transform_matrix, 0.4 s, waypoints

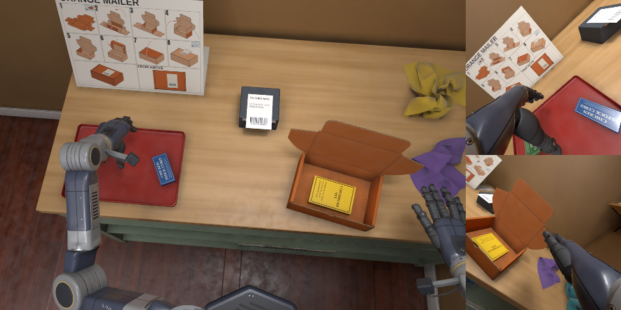R 481 -203 1067, 25 9 -97, 91 32 26, 28, tips 55 104 75, 27 143 97, 5 150 106, -18 144 97, -40 123 85. L 444 583 965, 0 0 -100, -98 -18 0, 96, tips 15 12 123, 21 -101 126, 4 -107 125, -12 -107 122, -28 -102 103. Base. Camera 191 168 1941, 32 12 -94, 37 -93 1
right matrix: -0.331 0.911 0.247 0.481 0.944 0.320 0.087 -0.203 0.000 0.262 -0.965 1.067; gripper: 0.028; thumb: 0.055 0.104 0.075; index: 0.027 0.143 0.097; middle: 0.005 0.150 0.106; ring: -0.018 0.144 0.097; little: -0.040 0.123 0.085
left matrix: 0.176 -0.984 -0.001 0.444 -0.984 -0.176 -0.003 0.583 0.002 0.001 -1.000 0.965; gripper: 0.096; thumb: 0.015 0.012 0.123; index: 0.021 -0.101 0.126; middle: 0.004 -0.107 0.125; ring: -0.012 -0.107 0.122; little: -0.028 -0.102 0.103
base: 0.000 0.000 0.000

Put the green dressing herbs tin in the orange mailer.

right matrix: -0.331 0.911 0.247 0.481 0.944 0.320 0.087 -0.202 0.000 0.262 -0.965 1.067; middle: 0.005 0.153 0.102; ring: -0.018 0.145 0.098; little: -0.040 0.124 0.084
left matrix: 0.198 -0.980 0.001 0.426 -0.980 -0.198 0.000 0.690 0.001 -0.001 -1.000 0.959; index: 0.021 -0.105 0.124; middle: 0.004 -0.107 0.126; ring: -0.013 -0.107 0.122; little: -0.028 -0.105 0.102
